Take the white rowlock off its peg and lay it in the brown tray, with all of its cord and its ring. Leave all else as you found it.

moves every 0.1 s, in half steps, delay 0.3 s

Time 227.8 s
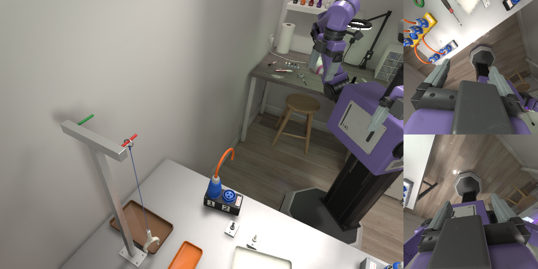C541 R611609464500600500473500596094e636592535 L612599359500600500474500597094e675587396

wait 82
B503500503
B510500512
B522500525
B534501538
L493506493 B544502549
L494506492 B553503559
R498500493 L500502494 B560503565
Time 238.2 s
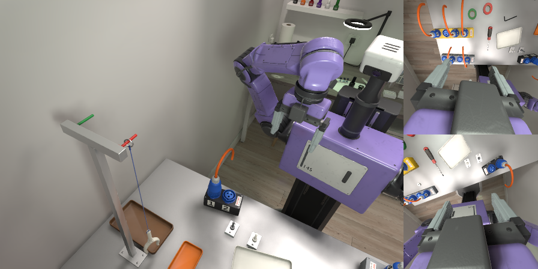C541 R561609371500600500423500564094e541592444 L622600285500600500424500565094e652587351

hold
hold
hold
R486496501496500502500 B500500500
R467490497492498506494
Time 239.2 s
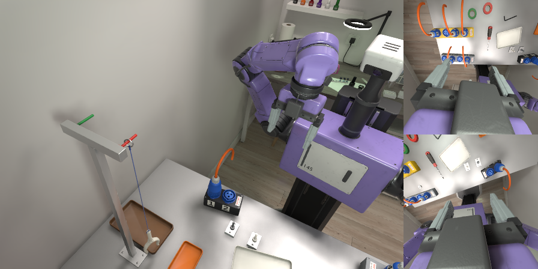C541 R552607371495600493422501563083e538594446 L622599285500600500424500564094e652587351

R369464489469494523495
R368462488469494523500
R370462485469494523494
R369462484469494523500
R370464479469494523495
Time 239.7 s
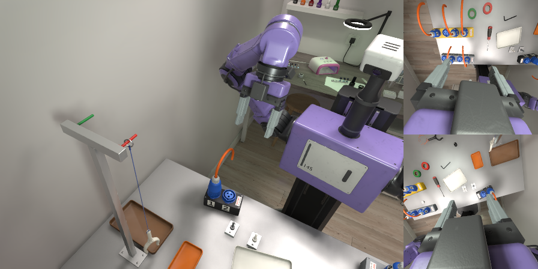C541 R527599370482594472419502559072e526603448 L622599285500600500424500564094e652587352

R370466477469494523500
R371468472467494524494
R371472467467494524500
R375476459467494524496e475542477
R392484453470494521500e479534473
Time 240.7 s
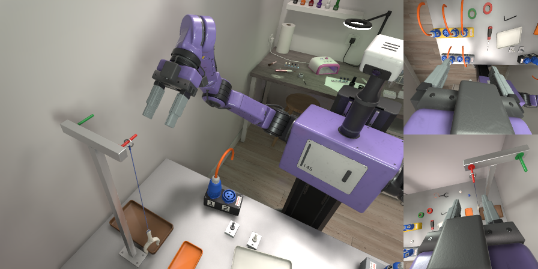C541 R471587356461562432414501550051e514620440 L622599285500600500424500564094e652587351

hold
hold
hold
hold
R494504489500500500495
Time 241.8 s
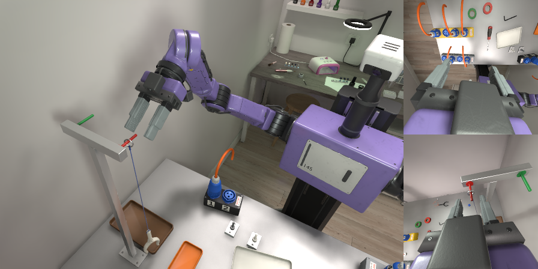C541 R465590347459558429413500550038e514621436 L622599285500600500424500564094e652587351

R489506482
R492504490
hold
hold
R501500499499500501494
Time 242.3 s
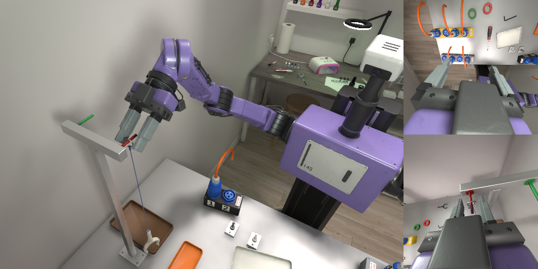C541 R462592342459558429413500550036e515620431 L622599285500600500424500564094e652587351

hold
R500500500500500500494
hold
R501498501500500500494
hold
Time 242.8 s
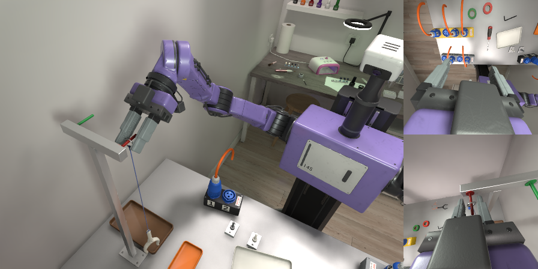C541 R462592342459557429413500550024e515620431 L622599285500600500424500564094e652587351

R501498501500500500494
R500500500
R500500500500500500494
hold
hold
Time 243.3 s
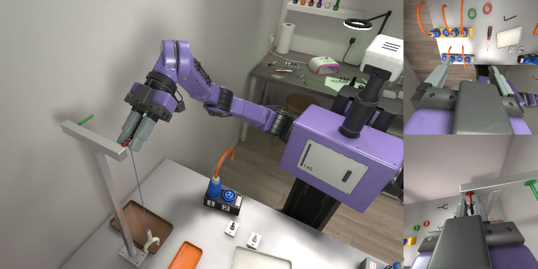C541 R462592342459557429413500550020e515620431 L622599285500600500424500564094e652587351

R501496501
R503492506
R506492511e497504503
R509496517
R509500519
R511502521
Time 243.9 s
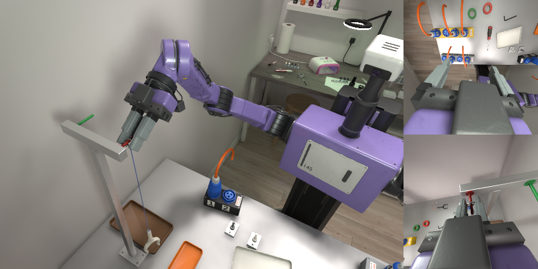C541 R462591342459557429413500550020e515620432 L622599285500600500424500564094e652587351

R511500521
R511500521
R509500519
R507500522
R503500524
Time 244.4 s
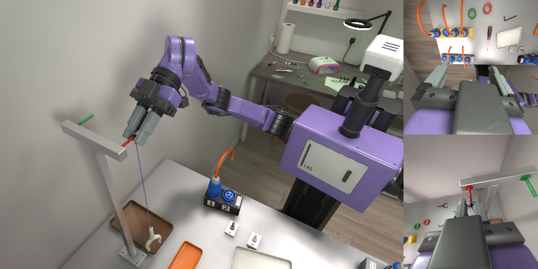C541 R465591347459557429413500550020e513622436 L622599285500600500424500564094e652587351

R498500526
R498500526
R497504524
R495512520
R492522515
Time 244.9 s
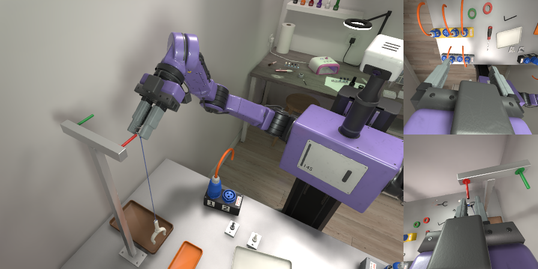C541 R466591352459557429413500550020e512623441 L622599285500600500424500564094e652587351

R491530510
R488534508e488528516
R487536505
R487534505
R487526505
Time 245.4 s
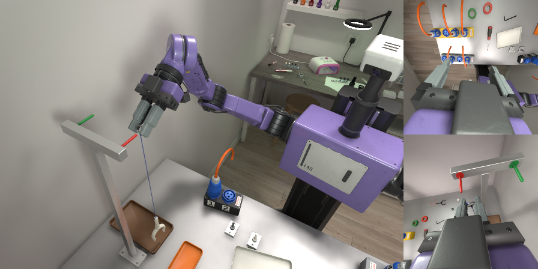C541 R464596356459557429413500550020e510627446 L622599285500600500424500564094e652587351

R490516505
R493506502
R497502500
hold
hold
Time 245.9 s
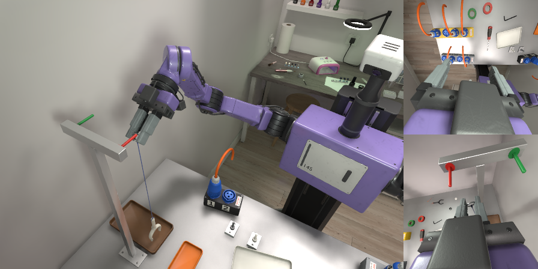C541 R461601357459557429413500550020e508631448 L622599285500600500424500564094e652587351

hold
hold
hold
hold
hold
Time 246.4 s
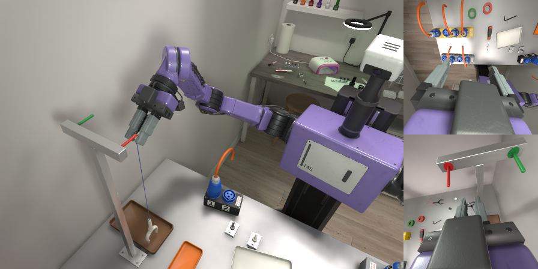C541 R461602357459557429413500550020e509631448 L622599285500600500424500564094e652587351

hold
hold
hold
hold
hold
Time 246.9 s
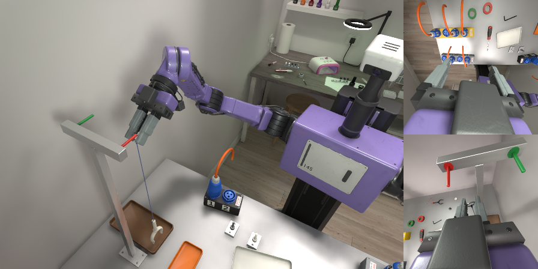C541 R461602357459557429413500550020e509631448 L622599285500600500424500564094e652587351

hold
hold
hold
hold
hold
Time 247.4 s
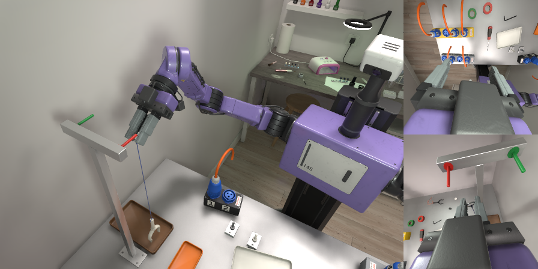C541 R461602357459557429413500550020e509631448 L622599285500600500424500564094e652587351

hold
hold
hold
hold
hold
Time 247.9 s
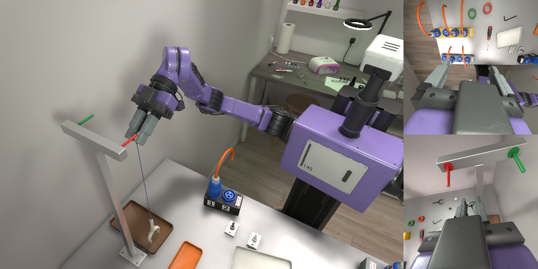C541 R461602357459557429413500550020e509631448 L622599285500600500424500564094e652587351

hold
hold
hold
hold
hold
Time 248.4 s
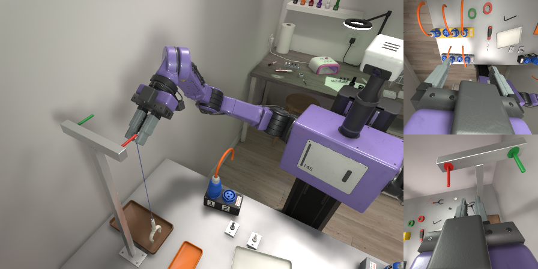C541 R461602357459557429413500550020e509631448 L622599285500600500424500564094e652587351

hold
hold
hold
hold
hold
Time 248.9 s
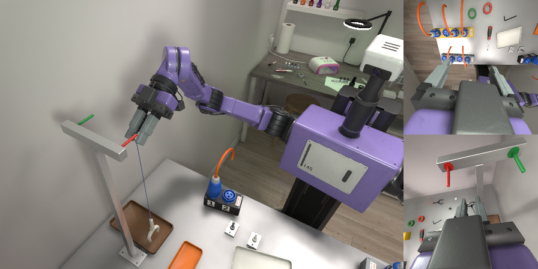C541 R461602357459557429413500550020e509631448 L622599285500600500424500564094e652587351

hold
hold
hold
hold
hold
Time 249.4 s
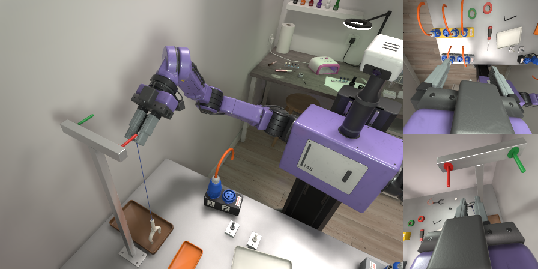C541 R461602357459557429413500550020e509631448 L622599285500600500424500564094e652587351

hold
hold
hold
hold
hold
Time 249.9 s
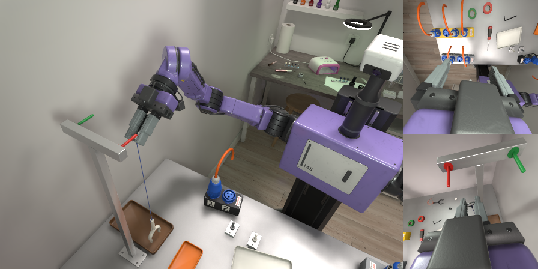C541 R461602357459557429413500550020e509631448 L622599285500600500424500564094e652587351

hold
hold
hold
hold
hold
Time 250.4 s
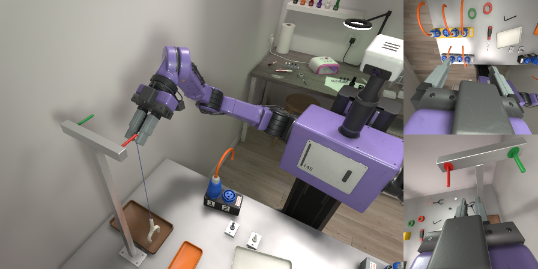C541 R461602357459557429413500550020e509631448 L622599285500600500424500564094e652587351

hold
hold
hold
hold
hold
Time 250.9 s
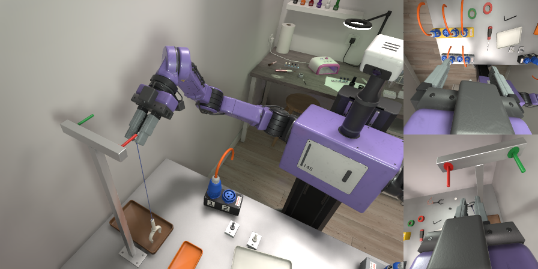C541 R461602357459557429413500550020e509631448 L622599285500600500424500564094e652587351

hold
hold
hold
R494506503
R488514508
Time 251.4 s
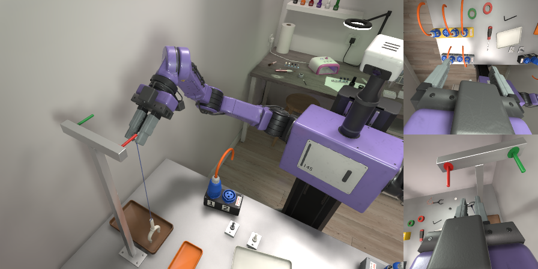C541 R461602357459557429413500550020e509631448 L622599285500600500424500564094e652587351

R479522514
R474526517
R471526517
R472524515
R475520515501500499500
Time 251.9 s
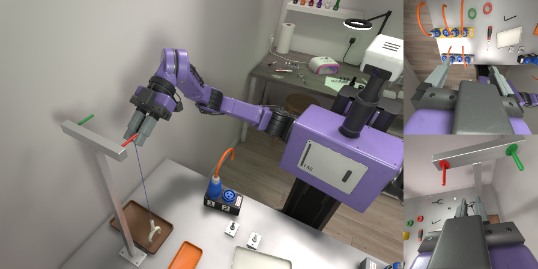C541 R459604358459557429413500550020e508633450 L622599285500600500424500564094e652587351

R478518512506500497500
R478518512507500495500
R477520514510500495500
R475530515511500494500e498504487
R471540517514500494500
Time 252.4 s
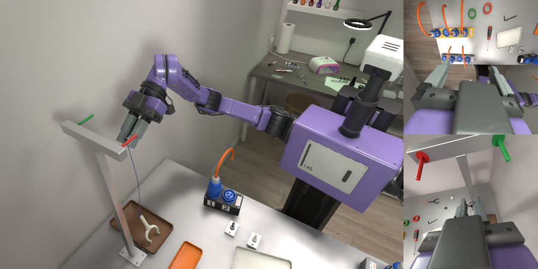C541 R453609362460559430413500550020e507634452 L622599285500600500424500564094e652587351

R468552517515502492500
R465560517515502492500
R468570517517500491500
R470574518517500491500
R473578518518500489500
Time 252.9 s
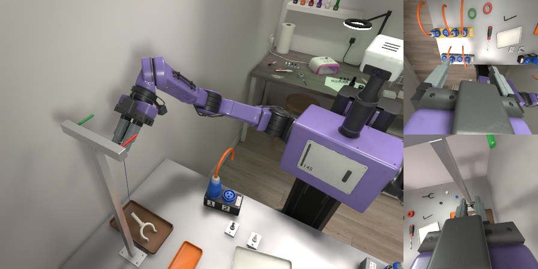C541 R446618365463567436413500550020e507635450 L622599285500600500424500564094e652587351

R475582518518500489500e494520492
R481584524519500488500
R490586532521500489500
R509586532519500491500
R529588524519500491500
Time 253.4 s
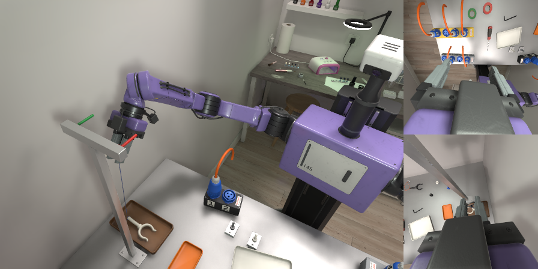C541 R440635369469578446413500550020e506639449 L622599285500600500424500564094e652587351

R548588506518500489500
R560586490518500489500e497526519
R568584475515500489500e496526510
R568580467514500491500e496524499
R563580460514498491500
